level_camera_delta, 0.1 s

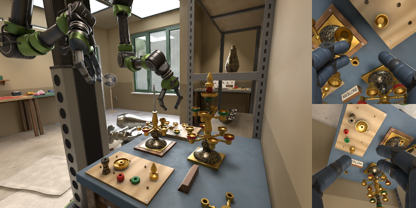R -216 5 511, 22 98 -1, 3 0 100, 35, tips 0 -26 145, 12 25 146, -12 25 146. L 67 158 728, -1 100 -1, 98 1 20, 41, tips 0 29 145, 12 -29 146, -12 -28 147. Base. Camera 333, -1 19 98, 100 3 0

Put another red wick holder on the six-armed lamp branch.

R500500500500500500501t500500500i500500500m500499500 L471533549501489499501t500499500i500500500m500500500 B500500500
